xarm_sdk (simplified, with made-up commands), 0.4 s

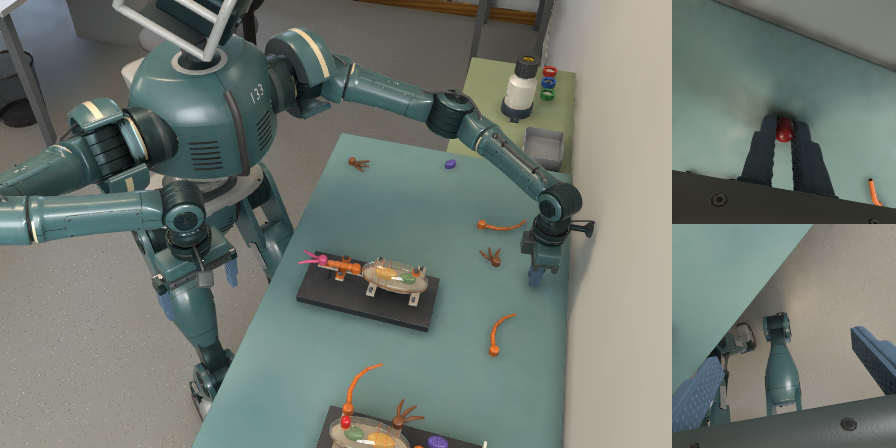R 329 -202 168, 0 -1 -100, 0 -100 1, 110. L 585 414 16, 1 -1 -100, 67 -74 1, 15. Base. Camera 1000 -435 1014, -56 44 -71, 61 79 1
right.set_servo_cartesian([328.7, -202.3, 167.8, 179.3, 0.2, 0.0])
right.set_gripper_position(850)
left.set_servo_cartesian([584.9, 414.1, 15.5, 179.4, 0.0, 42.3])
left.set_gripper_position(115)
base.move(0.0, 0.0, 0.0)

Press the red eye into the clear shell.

left.set_servo_cartesian([578.3, 400.7, 43.0, 179.5, 0.0, 41.7])
left.set_gripper_position(53)
base.move(-0.1, -0.1, 0.0)
